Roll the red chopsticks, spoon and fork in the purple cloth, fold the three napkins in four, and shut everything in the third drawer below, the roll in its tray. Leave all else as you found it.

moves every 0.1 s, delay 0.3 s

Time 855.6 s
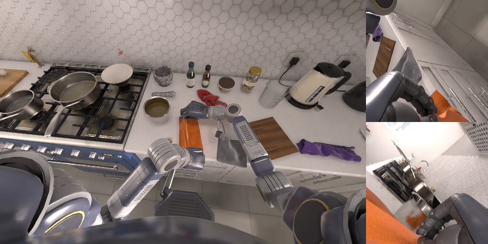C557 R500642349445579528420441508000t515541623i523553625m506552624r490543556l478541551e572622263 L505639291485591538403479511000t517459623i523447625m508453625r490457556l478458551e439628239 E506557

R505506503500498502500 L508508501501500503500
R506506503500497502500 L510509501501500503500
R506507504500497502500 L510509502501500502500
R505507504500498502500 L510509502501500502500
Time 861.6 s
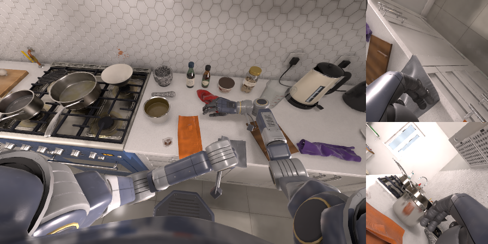C557 R531641353434572520426433498034t514523624i523571625m506572625r490540566l478539559e581613272 L532642294469586540407463508035t515478624i524428626m506428625r490460566l479461559e461626265 E506557

hold
Rt500498501i500502501
Rt501491502i499510502m499492496
Rt501480502i496522502m499476477
Rt501472499i494527499m499475462
Rt500475497i494522496m499485462
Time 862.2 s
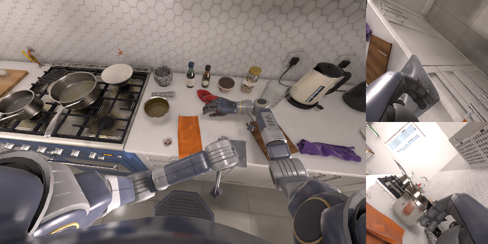C557 R531641353434572520426433498035t514522624i523572625m506572625r490540566l478539559e581613272 L532642294469586540407463508035t515478624i524428626m506428625r490460566l479461559e460626265 E506557

Ri498512497m501495474
Ri498505498
Ri498501499m501499494
hold
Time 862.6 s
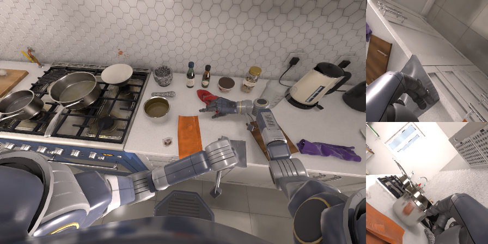C557 R531641353434572520426433498064t515494625i518600626m505545588r490540566l478539559e581613272 L532642294469586540407463508035t515478624i524428626m506428625r490460566l479461559e460626265 E506557

R498499499500500499500t500502501i499498501
R497499498500499498500t500509503i499492502m500500498r500500499l501500499
R495499498501499495500t500504501i500497500m500500499r500500501l501500500
R493500497501499491500t500504501i500499500m500500501r500500501e506497500
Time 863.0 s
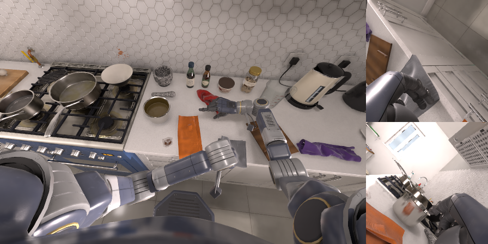C557 R531641353434572520426433498070t515488623i516601625m506544575r490540566l478539559e581613272 L532642294469586540407463508035t515478624i524428626m506428625r490460566l479461559e460626265 E506557

R490500496501498488500t500505501i500498500m500499500r501500500e507497501
R489500496501497486500t500502500i500499500m500500501r501500500
R487500496501497485500t500508499i500497499r499500500
R487500496502497484500r499500500
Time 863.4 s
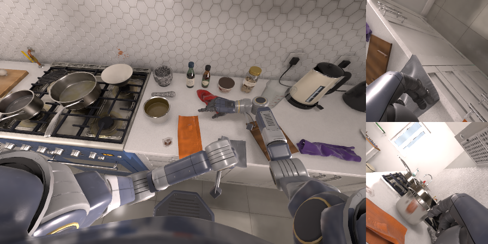C557 R529642353439577519421439497061t515494625i515597626m506544574r490540566l479539559e582613272 L532642294469586540407463508035t515478624i524428626m506428625r490460566l479461559e460626265 E506557

R487500496502498484500t500509499i500491499
R487500496502498484500t500504500i500493500m500500499
R486500495501497485500t500511500i500487500m500500497r500500497l500500498
R486501495501497485500t500505500i500496500m500500499r501500500l500500501
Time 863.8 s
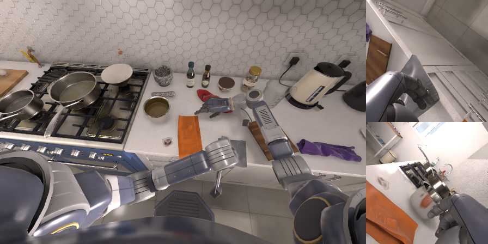C557 R525642351457588518410458492052t515502625i515594625m506544575r490540566l479539559e584611273 L532642294469586540407463508035t515478624i524428626m506428625r490460566l479461559e460626265 E506557

R487502496502497485500t500506500i500494500r501500500l500499500
R487502496502497486500t500501500i500499500m500500502r500500502l500500501
R487503495502497487500t500502500i500496500m500500501r499500500e499489513
R487504495502498488500t501510499i501489499m500500498r499501498l500500499
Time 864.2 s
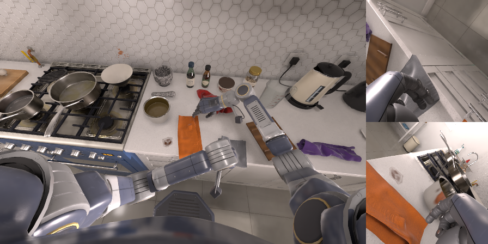C557 R520643350481596519402483487036t515511624i515582625m506544573r490540565l479539559e584607278 L532642294469586540407463508035t515478624i524428626m506428625r490460566l479461559e460626265 E506557

R487505496502498489500t500499500i500499500m500500501r500501500l500500501
R487505496502497490500t500507500i500494500m500500499r501500500l501500500
R487505496502497490500t499500500i499502500m500500501r500500501l500500501
R487505495502498489500t500505500i500495500l500500499
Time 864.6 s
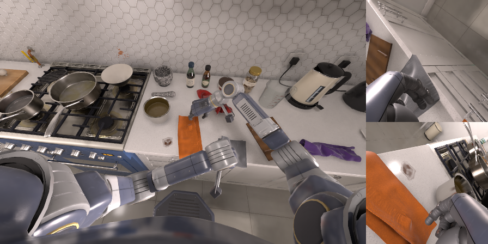C557 R516645348497598521401500483030t515515624i515577625m506544574r490540565l479539559e584605282 L532642294469586540407463508035t515478624i524428626m506428625r490460566l479461559e460626265 E506557

R487505495503498489500t500501500i500501500m500500501l500500501
R487506495503497490500t500503500i500496500l501500500 L499499499
R489506496502497491500t500499500i500502500
R491506497502498492500i500501500
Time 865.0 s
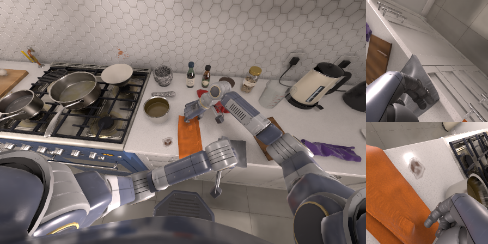C557 R511647347512596524403517480025t515519624i515574625m506544574r490541565l479539559e580602287 L532642294469586540407463508035t515478624i524428626m506428625r490460566l479461559e460626265 E506557

R494506497501499494500
R496507497501499496500
R498507499
R499506499
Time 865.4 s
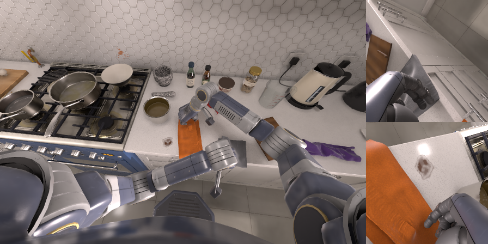C557 R507650346524593528408531477024t515520624i515574625m506544574r490541566l479539559e576599292 L532642294469586540407463508035t515478624i524428626m506428625r490460566l479461559e461626265 E506557

R500505499
R500503499
R500501499
R500500499
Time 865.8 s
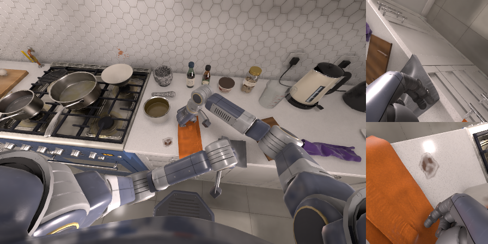C557 R506653346527592529409534476025t515519624i515574625m506544574r490541566l479539559e574600292 L532642294469586540407463508035t515478624i524428626m506428625r490460566l479461559e461626265 E506557

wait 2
R500500499
R501501499
R501503500
R502504500
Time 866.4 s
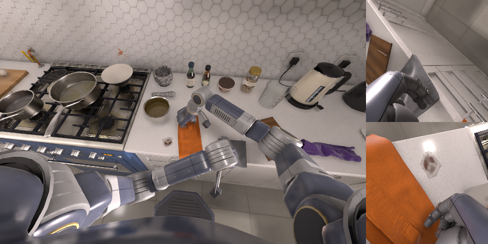C557 R506654346527592529409534476025t515519624i515574625m506544574r490541566l479539559e574600292 L532642294469586540407463508035t515478624i524428626m506428625r490460566l479461559e461626265 E506557

R502503500500501499500
R504502500
R504501500500500500500
R504500501
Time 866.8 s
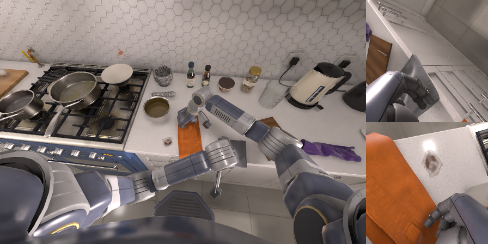C557 R507656346527592529409534476025t515519624i515574625m506544574r490541566l479539559e574601292 L532642294469586540407463508035t515478624i524428626m506428625r490460566l479461559e461626265 E506557

R505499501
R505499501
R504500500
R504500500
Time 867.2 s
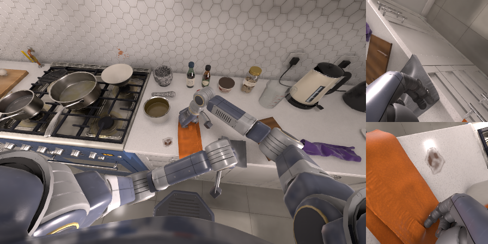C557 R509656347527592528409534477025t515519624i515574625m506544574r490541566l479539559e575601291 L532642294469586540407463508035t515478624i524428626m506428625r490460566l479461559e461626265 E506557

R504499501
R503499501
R502499500
R501499499
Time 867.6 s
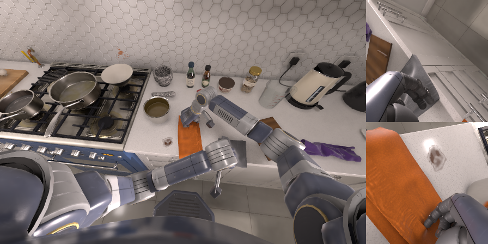C557 R511656347527592528409534477025t515519624i515574625m506544574r490541566l479539559e576601290 L532642294469586540407463508035t515478624i524428626m506428625r490460566l479461559e461626265 E506557

hold
R500500499
hold
hold
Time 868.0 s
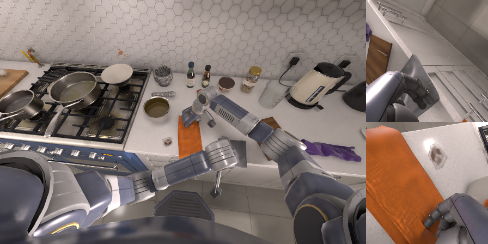C557 R512656348527592528409534477025t515519624i515574625m506544574r490541566l479539559e577601290 L532642294469586540407463508035t515478624i524428626m506428625r490460566l479461559e461626265 E506557

hold
R500499499
R501498499
R502498500e502496503
R502498500
R502497500
R502496500
R503496500
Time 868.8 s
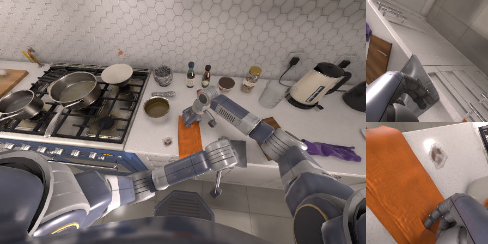C557 R513656348527592528409534477025t515519624i515574625m506544574r490541566l479539559e577600291 L532642294469586540407463508035t515478624i524428626m506428625r490460566l479461559e461626265 E506557

R503495500
R503495500
R504495501
R504495501
